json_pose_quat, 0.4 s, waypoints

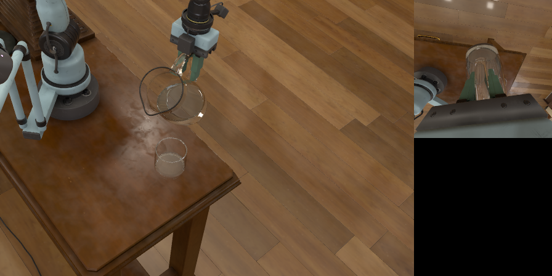R 313 -43 198, -4 -9 -100, 90 -44 0, 25. Camera 323 -858 947, 5 64 -77, 99 6 12
{"arm": {"position": [0.313, -0.043, 0.198], "rotation": [0.026, 0.849, 0.526, -0.040], "gripper": 0.025}}

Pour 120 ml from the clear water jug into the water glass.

{"arm": {"position": [0.367, -0.055, 0.204], "rotation": [-0.033, 0.880, 0.469, 0.068], "gripper": 0.000}}
